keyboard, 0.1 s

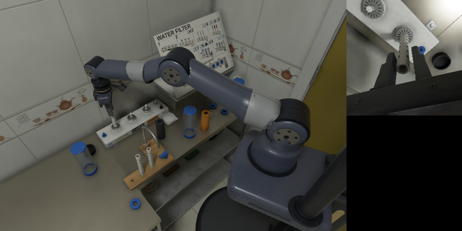R -302 675 713, 0 100 1, 16 1 -99, 27. Base. Camera 1614, -2 71 71, 100 3 0

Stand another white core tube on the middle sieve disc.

> r10
